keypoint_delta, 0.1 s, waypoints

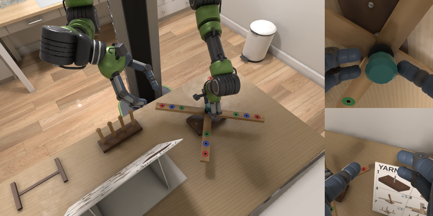R -56 433 379, 69 57 -44, -54 0 -84, 47, tips 0 -33 146, 12 31 146, -12 32 147. L 176 780 581, 0 100 0, -27 0 96, 41, tips 0 30 129, 12 -28 131, -12 -28 130. Base. Camera 874, -3 80 60, 100 4 0

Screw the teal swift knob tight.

R500500500503501505498501497t500500500i500500500m500500500 L501500499460500471535501532t500500500i500500500m500500500 B500500500
